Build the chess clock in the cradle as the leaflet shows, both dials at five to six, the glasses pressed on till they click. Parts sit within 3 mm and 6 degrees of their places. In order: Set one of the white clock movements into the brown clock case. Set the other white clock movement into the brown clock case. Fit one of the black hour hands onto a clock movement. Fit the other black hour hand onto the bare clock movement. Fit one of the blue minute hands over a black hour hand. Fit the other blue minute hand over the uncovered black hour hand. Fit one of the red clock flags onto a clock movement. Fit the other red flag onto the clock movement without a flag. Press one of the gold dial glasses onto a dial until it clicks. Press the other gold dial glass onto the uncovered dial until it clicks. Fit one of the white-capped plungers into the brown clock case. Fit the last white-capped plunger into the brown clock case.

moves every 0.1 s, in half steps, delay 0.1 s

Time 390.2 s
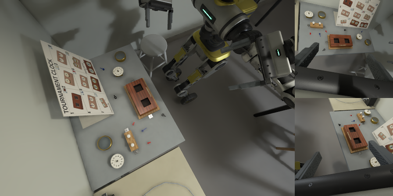C571 R518623382501557418410466474110e501647470 L563588304422563503488480597110e647612290

hold
B500500496
B500500486
B500500473
L498500501 B500500460
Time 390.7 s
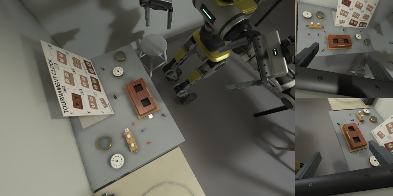C571 R517623386498557418409466478110e504647475 L559588305423563507492480598110e641612288

R499500503 B500500448
L498500501 B500500439
B500500432
L498500501 B500500427
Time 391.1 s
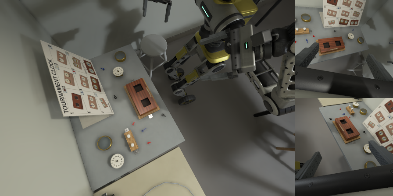C571 R514623402483557420406466495110e516647492 L540588315425563520509480598110e619612284

B500500425
B500500427
B500500430
B500500436
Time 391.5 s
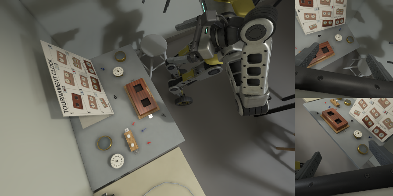C571 R513623423466557425407466516110e536647509 L520588332431563536531480593110e589612284

B500500445
B500500456
L502500499 B500500467
R499500498 B500500480
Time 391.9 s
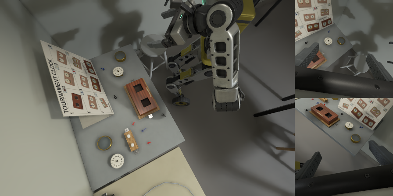C571 R515623436456557431411466529110e550647518 L509588345437563546544480588110e571612287

L501500497 B498500493
B489500500
B475500501
L506498499 B460500500
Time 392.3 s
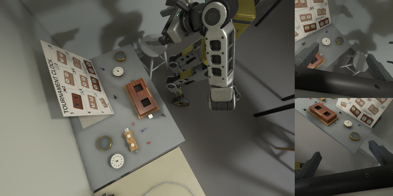C571 R520623436455558432411466530110e556647518 L512589345438563546545480587110e574612287

B449500500
B444500500
R502500499 B445500500
B451500500
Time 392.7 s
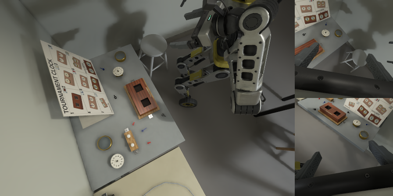C571 R541622432455557432411466530110e573647515 L533588342438563546545480587110e591612284

L498500501 B462500500
B476500500
B491500501
B500500508
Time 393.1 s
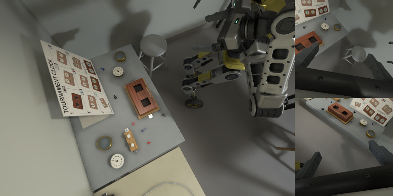C571 R556622430455557432411466530110e591647512 L549588339437563546545480587110e609612281

B502500520
B501500533
R501498497 L503500498 B500500545
B499500556
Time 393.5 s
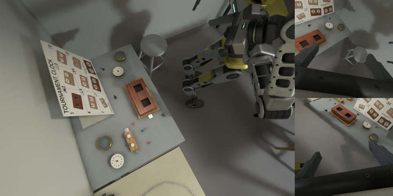C571 R553623422462557428408466521110e580647507 L554588331434563540536480591110e620612279

L501500497 B499500564
R502500499 B500500570
B500500574
L500500500 B500500575
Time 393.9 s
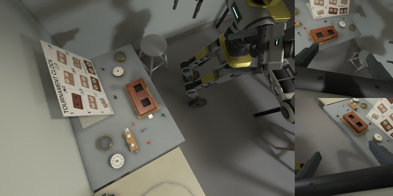C571 R552623402478558421406466502110e561647492 L572588314427563526517480597110e648613277

B500500573
B500500568
B500500562
B500500554
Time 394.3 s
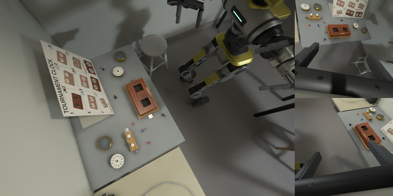C571 R555623383495558418408466482110e545647473 L594588301423563510496480598110e675613281

B500500543
L498500501 B500500531
B500500518
R499500503 B502500506
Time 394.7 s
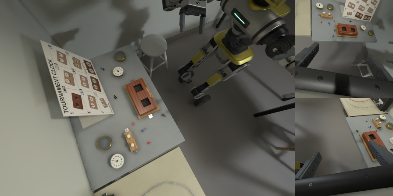C571 R558623375503558418410466473110e539647462 L605588297422563502486480597110e688613285

L497500502 B511500499
B525500499
B539500500
B549500500
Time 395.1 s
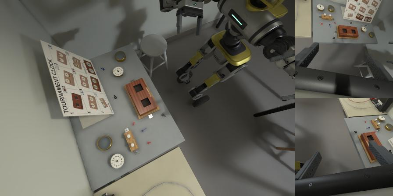C571 R552622372503557418410466473110e535647461 L598588294422563502486480597110e683612282

B556500500
B559500501
B558500501
B553500500
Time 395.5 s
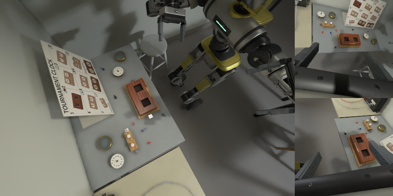C571 R526623359503558418410466473110e508647447 L573588281422563502486480597110e657612269

B544500500
L503500501 B531500500
B517500500
hold
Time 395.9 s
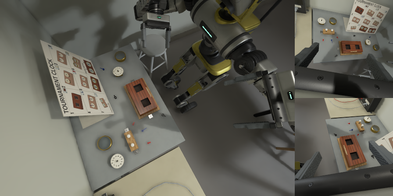C571 R513623353503558418410466473110e496647441 L560589275423563502486480597110e645612263

hold
hold
hold
hold
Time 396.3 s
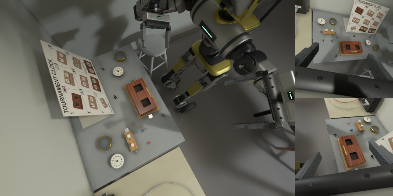C571 R514623353503557418410466473110e495647441 L560588275422563502486480597110e644612263

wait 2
R500506500e500506500 L500506500e500506500
R500518500e500518500 L500520500e500518500
R500534500e500534500 L500534500e500532500
R500544500e501544502 L500544500e500544500
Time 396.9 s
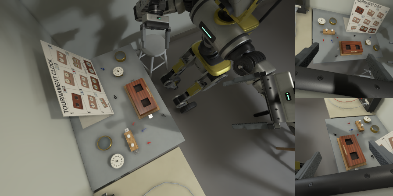C571 R514625353503557418410466473110e495651441 L560592275422563502486480597110e643617263

R500552500e503550505 L500552500e499554498
R500552500e503550505 L500550500e499552498
R500544500e500544500 L500544500e500544500
R500542500e500542500 L500542500e500542500
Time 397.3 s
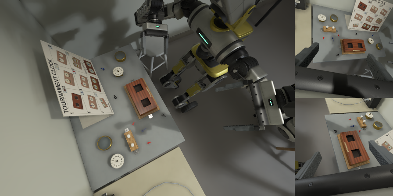C571 R514637353503558418410466473110e496661442 L560602275422563502486480597110e643628263

R500540500e500542500 L500540500e500540500
R500540500e500540500 L500538500e500538500
R500538500e499538498 L500538500e500538500
R500540500e500540500 L500542500e500540500
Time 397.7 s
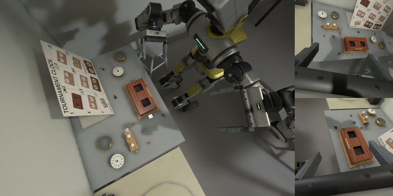C571 R514646353503557418410466473110e496670442 L560611275422563502486480597110e643637263

R500540500e500540500 L500542500e500540500
R500536500e499538498 L500536500e501536502
R500526500e494530494 L500526500e502524503
R500514500e495516496 L500512500
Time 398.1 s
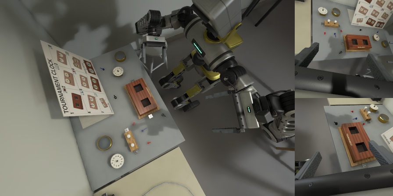C571 R514654353503557418410466473110e495678441 L560620275422563502486480597110e643644263

R500504500
hold
hold
hold
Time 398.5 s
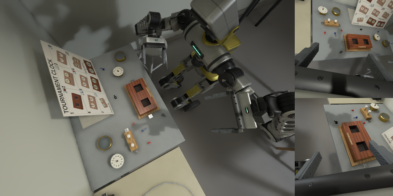C571 R514655353503557418410466473110e495679441 L560620275422563502486480597110e644644263

R487504501504508495500 L500502500
R470506504509518492500
R455508507513530487500
R444510511517540485460
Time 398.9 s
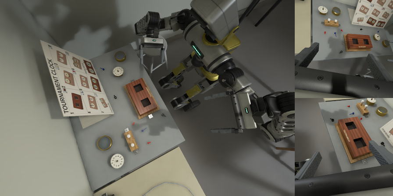C571 R508656354496562422405473483110e494676441 L560620275422563502486480597110e643644263

R436512511517550482460
R435512512516556483460
R436512511512558485463e489468502
R437510513507558489500e491460508
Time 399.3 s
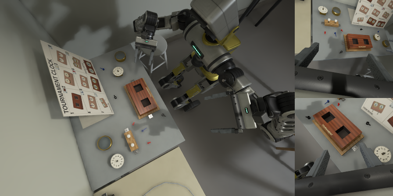C571 R494658356476572435403485520070e492669441 L560620275422563502486480597110e643644263

R437510513504560491500e492454517
R438510514501560494500e494462509
R440510513498560497500e494466506
R439512512494560499500e495478496
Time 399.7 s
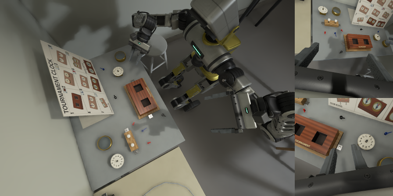C571 R480661359454575452421490560034e490661443 L560621275422563502486480597110e643644263

R437514513489560502500e498492492
R441520511487558506500e498490492
R446524508485552507500e498488497
R453524508485546509500e498488501
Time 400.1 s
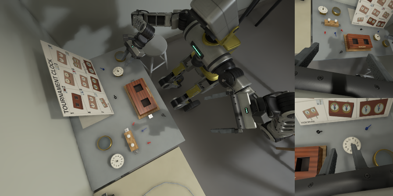C571 R467665361435570470454495588034e490658441 L560621275422563502486480597110e644644263

R466526507486534508500e501496497
R480524503490522506500e501500497
R491514501495512503500e499498503
R497504499
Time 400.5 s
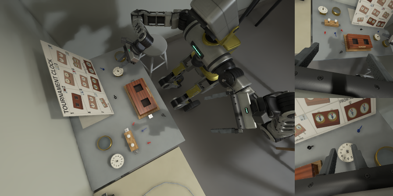C571 R462669362427564478471500596034e490658441 L560621275422563502486480597110e643644263

hold
hold
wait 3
R501500502
hold
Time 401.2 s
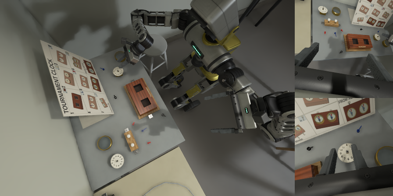C571 R462669362427564478472500596034e490657441 L560621275422563502486480597110e643644263

hold
hold
R494518499
R489534497
R485540498
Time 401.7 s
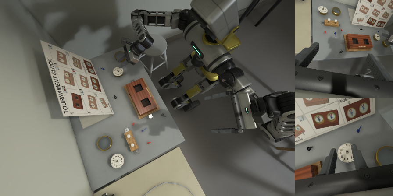C571 R462672362427564478471500596034e490659442 L560621275422563502486480597110e643644263

R485538498
R486538497
R486538497
R488528496
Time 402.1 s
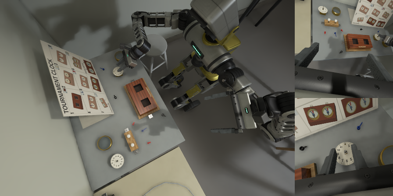C571 R458680361427564478471500596034e491663443 L560621275422563502486480597110e643644263

R492520498
R496514498
R494510499
R496506498
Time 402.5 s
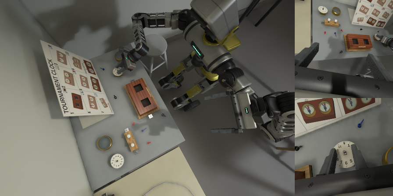C571 R456685361427564478472500596034e491665443 L560621275422563502486480597110e643644263

hold
R500502500
R500500500500500500466
hold
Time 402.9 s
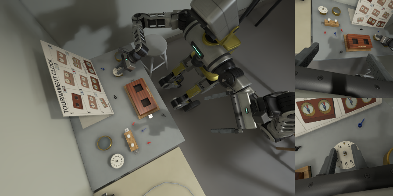C571 R456685361427564478471500596034e491665443 L560621275422563502486480597110e643644263

R500500500
hold
hold
hold
R500482500
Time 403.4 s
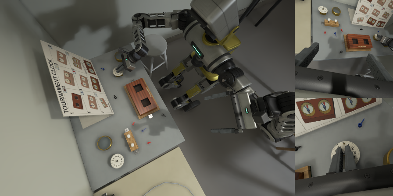C571 R456685361427564478472500596007e491665443 L560621275422563502486480597110e643644263

R502462499500498500500
R506438494498494501500
R513424487500492500500
R531418469500492500500
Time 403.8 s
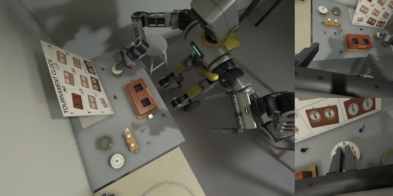C571 R458673359428564475468500595007e490660441 L560621275422563502486480597110e643644263

R549422453500490500500
R565444439501488502500e493450439 Le500498500
R574468429500488500500e498446436 Le502500499
R579488426500488500500e503446432
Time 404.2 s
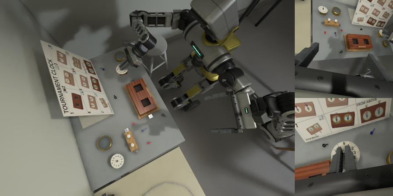C571 R471661347430564470460500592007e489650428 L560621275422563502486480597110e644644263

R579500426500488500500e508458429
R570510434500490500500e509470438
R558516445500492500500e511476446
R541522463
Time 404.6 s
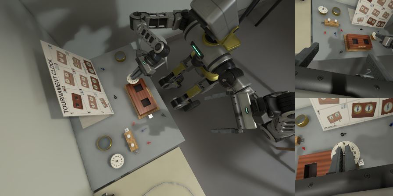C571 R486663332432564465454499589007e491642414 L560620275422563502486480597110e644644263

R524524478500496500500
R509516492
R503506498
hold
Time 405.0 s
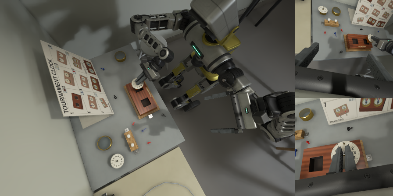C571 R489666330433564464452499588007e491643411 L560621275422563502486480597110e644644263

hold
R502508499497500499500
R502518496
R501524497
R502524499
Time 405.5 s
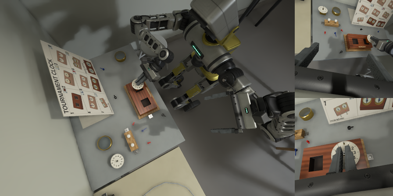C571 R490669329433564463452501588007e491645411 L560621275422563502486480597110e644644263

R502516499
R500510500
R500508500
R501508502
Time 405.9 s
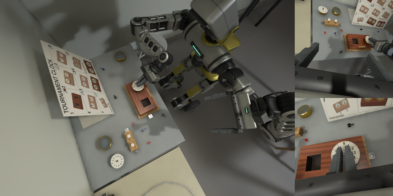C571 R490672329433564463452501588007e491647411 L560621275422563502486480597110e644644263

R501510502
R501512502
R500516500
R500516500
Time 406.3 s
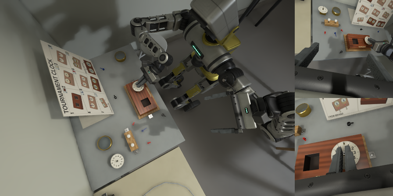C571 R490675329433564463452501588007e491648411 L560621275422563502486480597110e644644263

R499516498
R499514498
R502512499
R502510499
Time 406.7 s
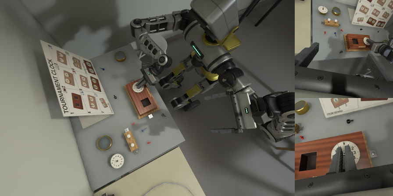C571 R490678329433564463452501588007e491650411 L560621275422563502486480597110e644644263

hold
hold
hold
R500500500500500500511
hold
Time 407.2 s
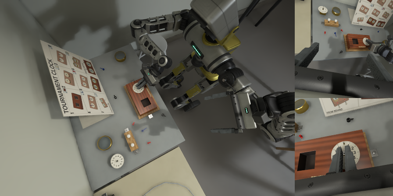C571 R490679329433564463452501588007e491650411 L560621275422563502486480597110e644644263

hold
hold
R500490500 L494506499
R500472500 L485518498498498501500
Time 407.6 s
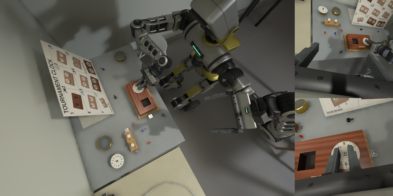C571 R490679329433564463452501588018e491650411 L560621275422563502486480597110e643645263

R498452508 L471536495494496501500
R492434521 L457550491491494501500
R483430545 L444562490489492502500
R474440572498498501500 L436574488488490503500
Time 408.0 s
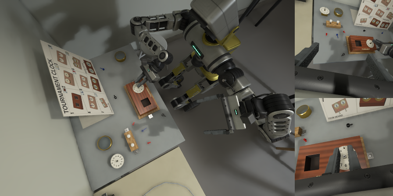C571 R489667332433564463452501588018e490644416 L552629273422562496483485597110e642648262

R468458593 L433578487486490504500
R464472602499498503500e498492619 L433578487485490502500
R464484605499496503500 L439574488485490502500
R462492606499494503500 L449566489488492503500
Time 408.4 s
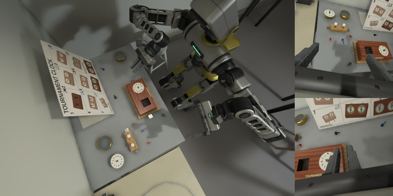C571 R483659349433563461451501587018e489642434 L540644271422560485477493597110e642649262

R462498606499494503500 L461554494492494502500
R462500606498494504500 L475542494494496501500e492486498
R465500606498494504500 L486526497
R464500605498494504500 L494512499
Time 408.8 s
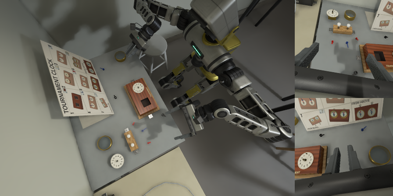C571 R474658373433561457447501585018e497646464 L531657269422558477472500596110e641643262

R465500599498494504500
R469500587498494504500
R475500570499494503500
R480500552
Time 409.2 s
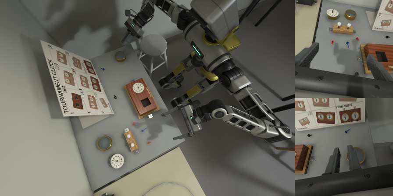C571 R467658394434558453442501582018e516649487 L530658269422558477472500596110e640643262

R488500533498498501500
R495500515
hold
hold
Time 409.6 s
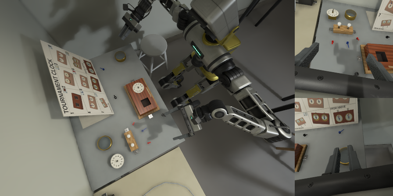C571 R464658402434557451440501580018e524648494 L530658269422558477472500596110e640643262

hold
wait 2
L501500497
L504500495500498500500
L506500494
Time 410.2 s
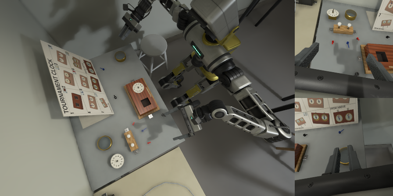C571 R464658402434557451441501580018e524648493 L530658269422558477471500596110e641644262

L506500494501498502500
L505500492501496502500
L505502492
L504502495500498500500
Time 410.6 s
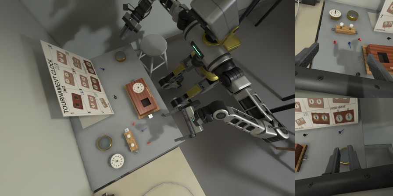C571 R464658402434557451441501580018e524648493 L532658267422557475469499595110e641647262

L502500496
L501500497
Le500502500
L498502501e500498500
